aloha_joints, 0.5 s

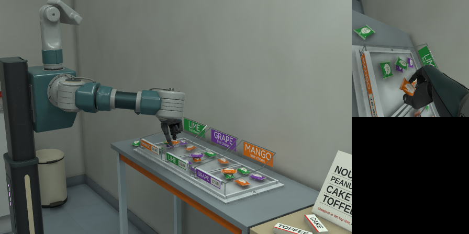R joints 85 40 -101 113 45 -59 46, 540 -37 65, 12 -17 -98, 80 60 0, 18, tips 15 24 124, 15 71 125, 7 43 69, -10 40 61, -21 40 55. Torso joints 661. Base. Camera -482 -1747 713, 50 82 -26, 85 -52 -1
[1.482, 0.704, -1.754, 1.967, 0.790, -1.022, 0.805, 0.19, 0.015, 0.024, 0.124, 0.015, 0.071, 0.125, 0.007, 0.043, 0.069, -0.010, 0.040, 0.061, -0.021, 0.040, 0.055, 0.661, 0.000, 0.000, 0.000]

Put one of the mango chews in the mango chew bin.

[1.609, 0.876, -1.695, 2.060, 0.963, -1.093, 0.728, 0.03, 0.015, 0.028, 0.123, 0.016, 0.067, 0.124, 0.007, 0.043, 0.069, -0.010, 0.041, 0.060, -0.021, 0.040, 0.054, 0.660, 0.000, 0.000, 0.000]
